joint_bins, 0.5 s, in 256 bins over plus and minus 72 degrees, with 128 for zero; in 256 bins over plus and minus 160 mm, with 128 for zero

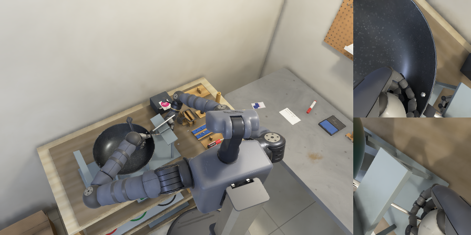R joints 71 -8 -95 21 126 -84 9, 506 83 97, -90 19 -40, 43 55 -71, 0, tips 18 42 105, 19 56 107, 7 45 63, -11 43 56, -22 42 51. L joints 27 66 -41 126 57 -63 137, 476 210 166, 28 -80 -53, -36 -60 71, 0, tips 17 -37 106, 19 -54 108, 7 -45 66, -10 -42 59, -22 -41 53. Torso joints 729. Base. Camera -417 386 1478, 58 -22 -78, -33 -94 2

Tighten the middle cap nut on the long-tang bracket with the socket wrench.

128 128 128 127 128 128 128 0 128 128 128 128 128 128 128 128 128 128 128 128 128 128 128 117 136 129 132 109 149 122 11 128 132 127 128 124 129 128 128 128 128 128 128 128 128 128 128 128 128 128
